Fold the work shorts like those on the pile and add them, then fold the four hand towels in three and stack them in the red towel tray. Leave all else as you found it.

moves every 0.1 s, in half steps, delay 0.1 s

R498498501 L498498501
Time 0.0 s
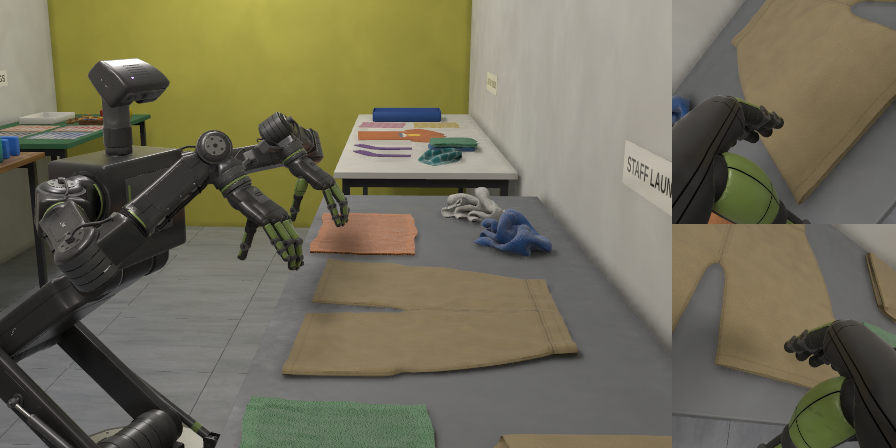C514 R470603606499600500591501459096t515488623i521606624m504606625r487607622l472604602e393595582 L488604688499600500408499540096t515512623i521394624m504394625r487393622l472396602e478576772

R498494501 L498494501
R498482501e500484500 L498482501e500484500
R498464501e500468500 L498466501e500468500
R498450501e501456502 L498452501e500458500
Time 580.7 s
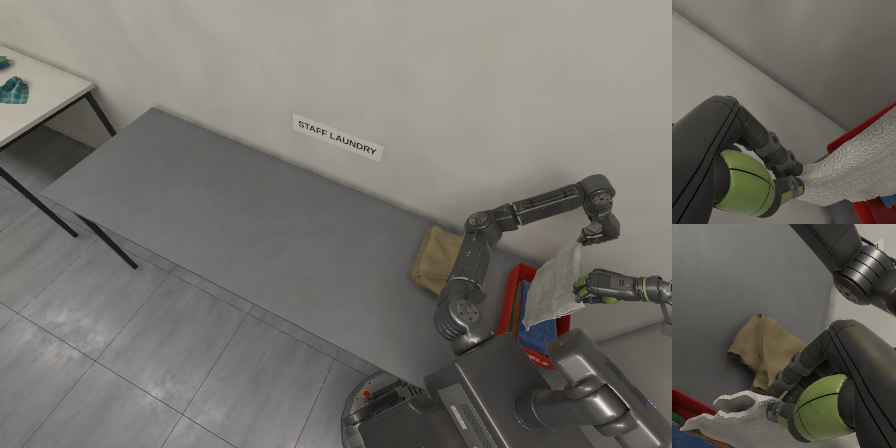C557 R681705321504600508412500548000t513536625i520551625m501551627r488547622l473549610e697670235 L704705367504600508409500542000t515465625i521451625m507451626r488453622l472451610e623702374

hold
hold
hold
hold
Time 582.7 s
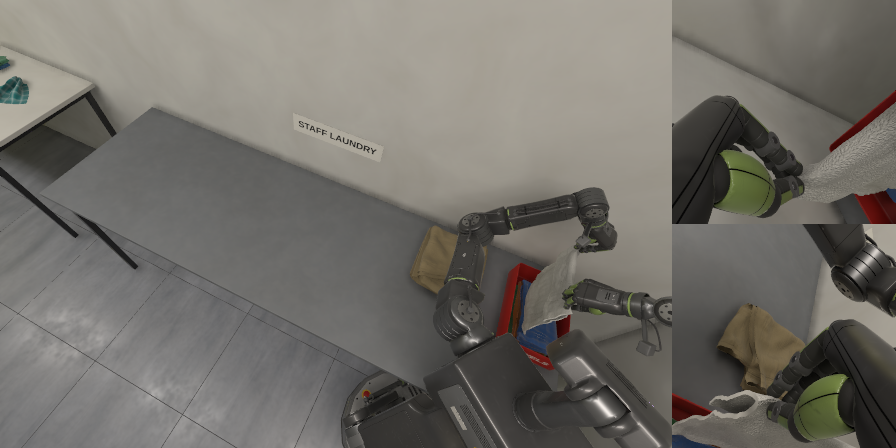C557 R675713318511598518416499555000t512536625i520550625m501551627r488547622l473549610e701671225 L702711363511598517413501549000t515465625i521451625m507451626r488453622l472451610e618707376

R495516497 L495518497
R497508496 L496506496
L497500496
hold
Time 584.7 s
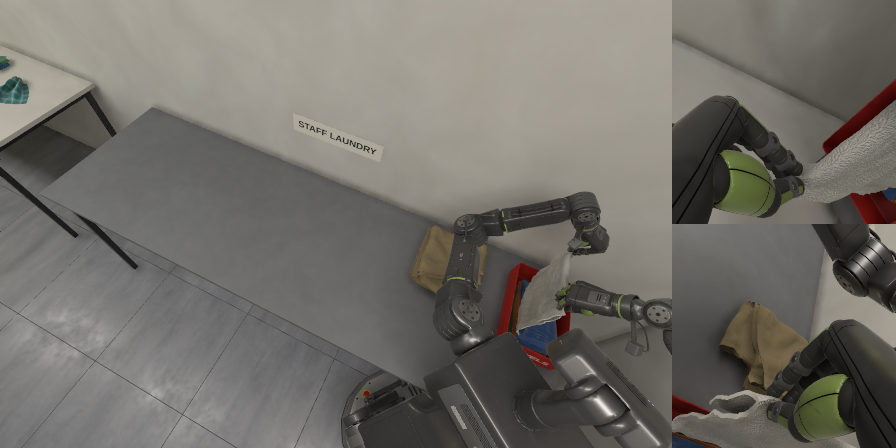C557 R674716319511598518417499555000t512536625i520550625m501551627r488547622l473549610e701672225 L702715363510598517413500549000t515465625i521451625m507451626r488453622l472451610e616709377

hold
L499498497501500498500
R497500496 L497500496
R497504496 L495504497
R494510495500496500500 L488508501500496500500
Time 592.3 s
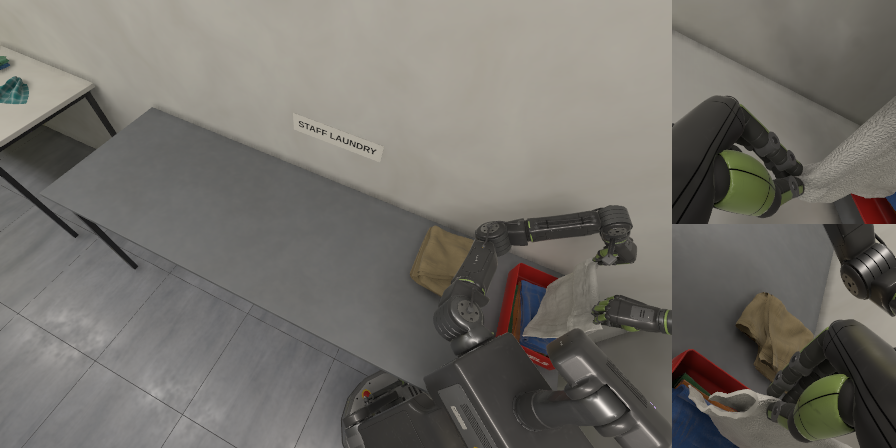C557 R695715308509598519412499548000t513536625i520551625m501551627r488547622l473549610e704677217 L719715355509598518409501542000t515465625i521451625m507451626r488453622l472451610e631707369

hold
hold
L499498497
hold
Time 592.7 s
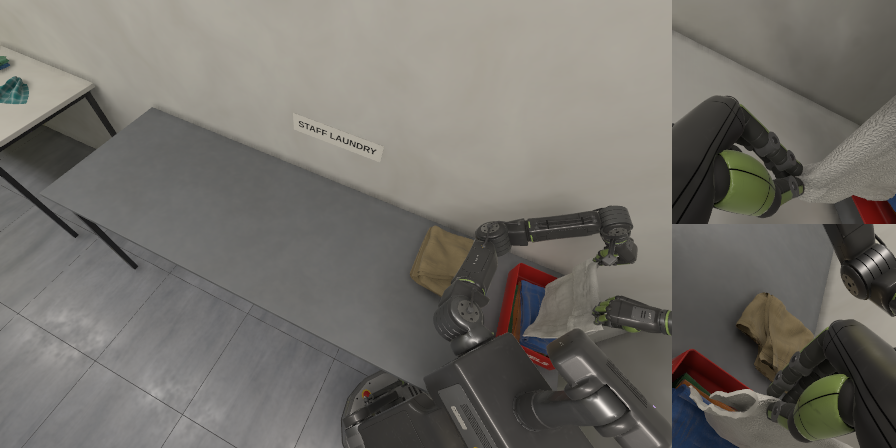C557 R695715308509598519412499548000t513536625i520551625m501551627r488547622l473549610e705677216 L719715355509598519409501542000t515465625i521451625m507451626r488453622l472451610e631707369

hold
hold
hold
hold
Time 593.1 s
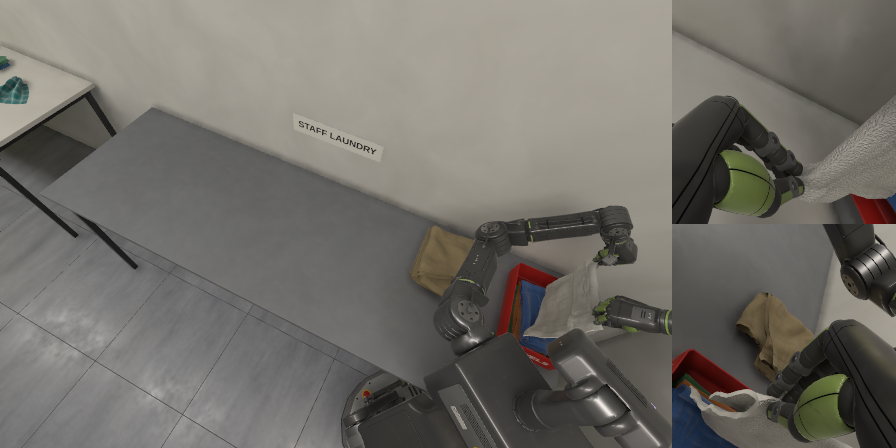C557 R695715308509598519412499548000t513536625i520551625m501551627r488547622l473549610e705677216 L719715355509598519409501542000t515465625i521451625m507451626r488453622l472451610e631707369

hold
R496496500 L496494498
R492492503498500499500 L493490501501502498500
R487484504 L487484504
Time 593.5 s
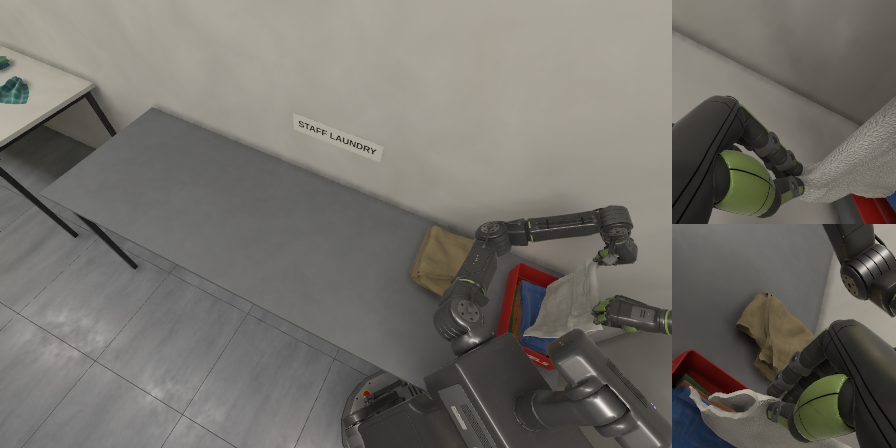C557 R695714308509598519412499548000t513536625i520551625m501551627r488547622l473549610e704677217 L719714355509598519409501542000t515465625i521451625m507451626r488453622l472451610e631707369

R481480506 L479480507500500500500
R473482509 L470480510
R468484511500498500500 L466484514502498501500
R466488514e493488519 L462488517
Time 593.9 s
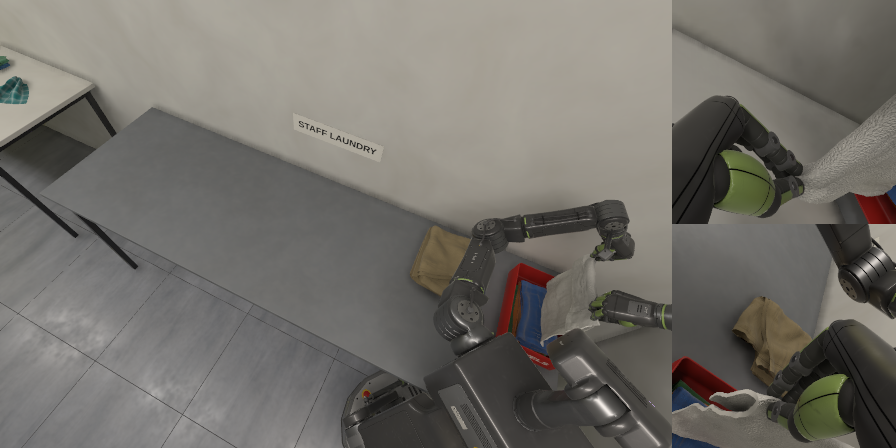C557 R690711311510598518412500547000t513536625i520551625m501551627r488547622l473549610e703674220 L713711358510598519409501542000t515465625i521451625m507451626r488453622l472451610e627706371

R463492515500498500500e493490519 L461492516500498500500
R464496513500498500500e493494519 L461496516
R467500512e494498517 L463500515499498502500
R470502510502498501500e496500516 L470502512
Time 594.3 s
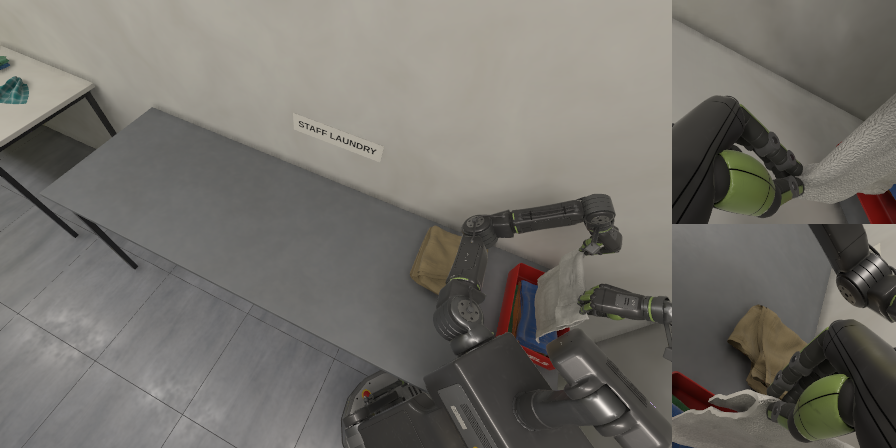C557 R683710314509598518411500546000t513536625i520551625m501551627r488547622l473549610e702672223 L706710362509598519409501541000t515465625i521451625m507451626r488453622l472451610e622706374

R476504508 L473504509500498500500
R481506506 L479504507
R485506504500498500500 L484504505
R491502500 L491502500
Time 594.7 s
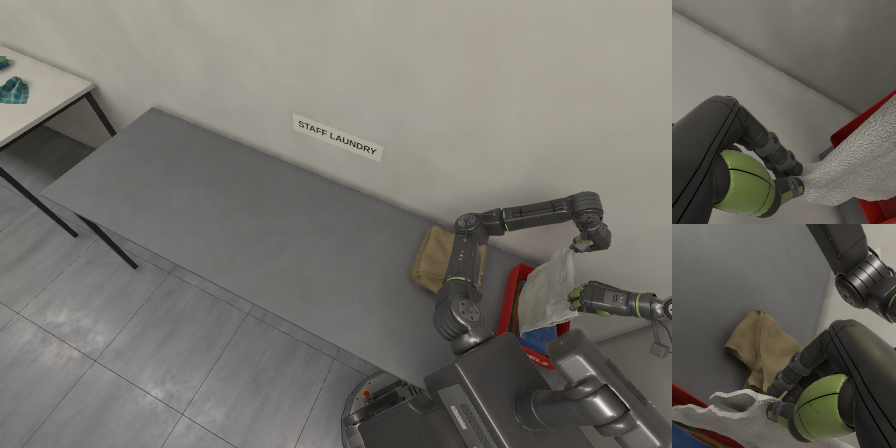C557 R678712317509598519411499545000t513536625i520551625m501551627r488547622l473549610e701672226 L700711364509598519408501539000t515465625i521451625m507451626r488453622l472451610e616708377

R496500498 L496500498
hold
hold
hold
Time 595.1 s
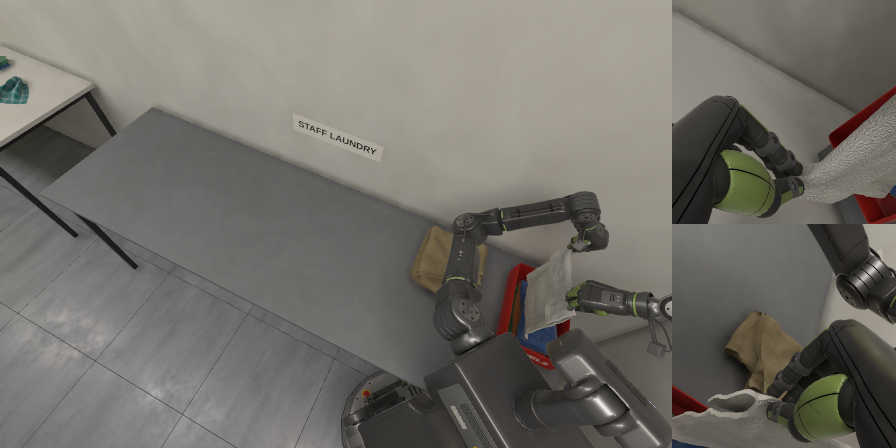C557 R678712317509598519411499545000t513536625i520551625m501551627r488547622l473549610e701672226 L700712365509598519408501539000t515465625i521451625m507451626r488453622l472451610e615708377

hold
hold
hold
hold
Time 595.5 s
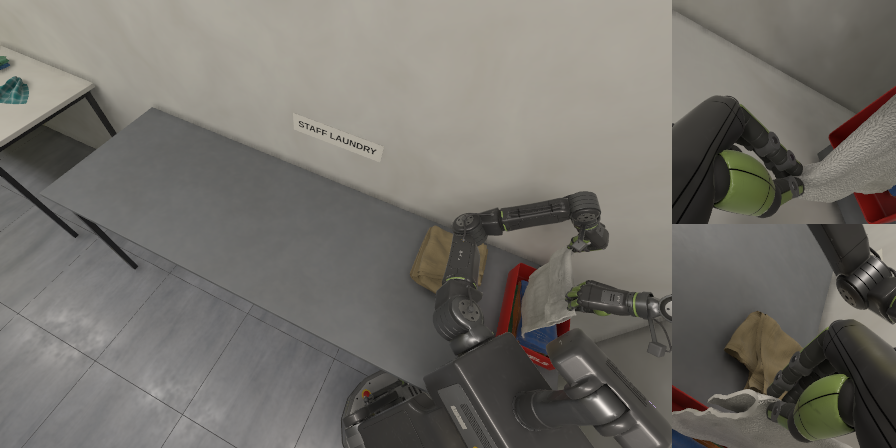C557 R678712317509598519411499545000t513536625i520551625m501551627r488547622l473549610e701672226 L700712365509598519408501539000t515465625i521451625m507451626r488453622l472451610e615708377

hold
hold
hold
hold
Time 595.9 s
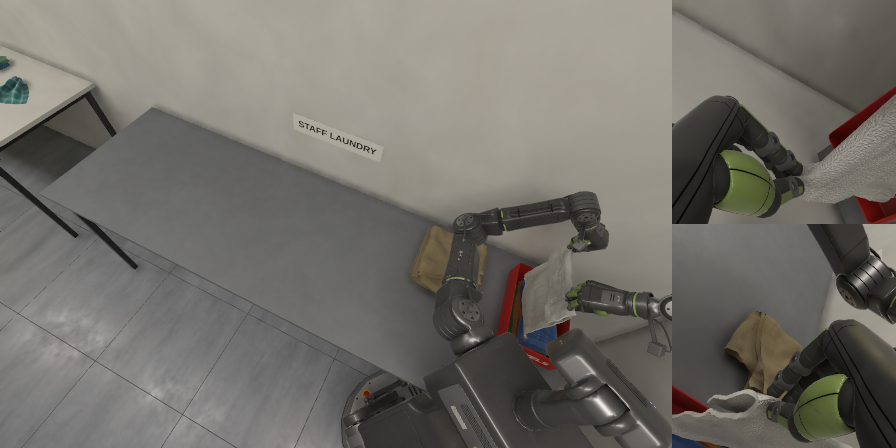C557 R678712317509598519411499545000t513536625i520551625m501551627r488547622l473549610e701672226 L700712365509598519408501539000t515465625i521451625m507451626r488453622l472451610e615708377

hold
hold
hold
hold
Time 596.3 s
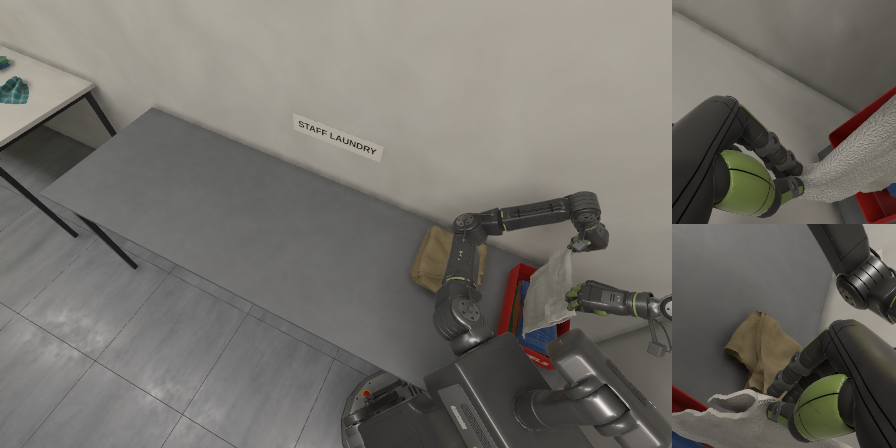C557 R678712317509598519411499545000t513536625i520551625m501551627r488547622l473549610e701672226 L700712365509598519408501539000t515465625i521451625m507451626r488453622l472451610e615708377

hold
hold
hold
hold
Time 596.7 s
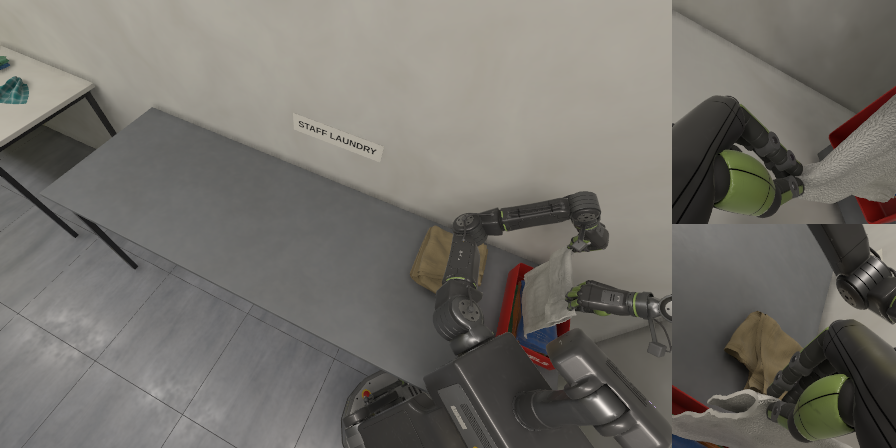C557 R678712317509598519411499545000t513536625i520551625m501551627r488547622l473549610e701672226 L700712365509598519408501539000t515465625i521451625m507451626r488453622l472451610e615708377

hold
hold
hold
hold
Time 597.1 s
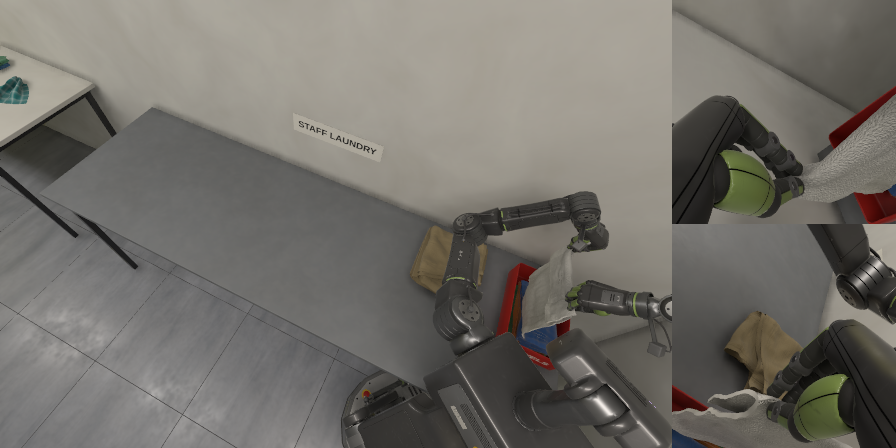C557 R678712317509598519411499545000t513536625i520551625m501551627r488547622l473549610e701672226 L700712365509598519408501539000t515465625i521451625m507451626r488453622l472451610e615708377

hold
hold
hold
hold
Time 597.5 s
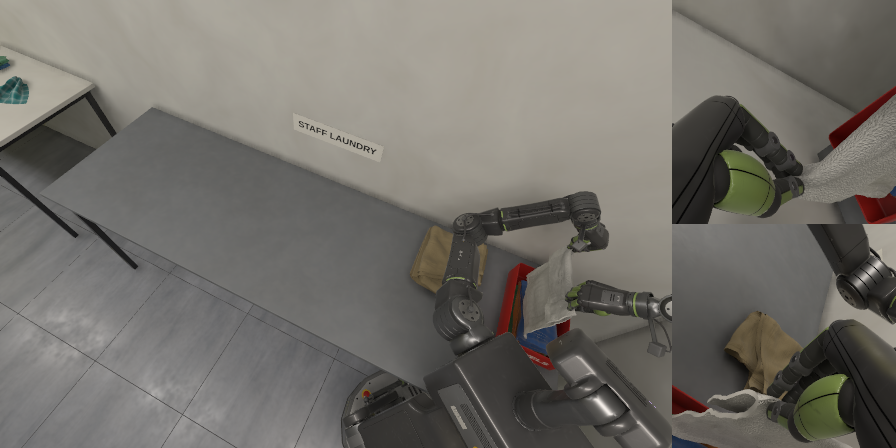C557 R678712317509598519411499545000t513536625i520551625m501551627r488547622l473549610e701672226 L700712365509598519408501539000t515465625i521451625m507451626r488453622l472451610e615708377

hold
hold
hold
hold
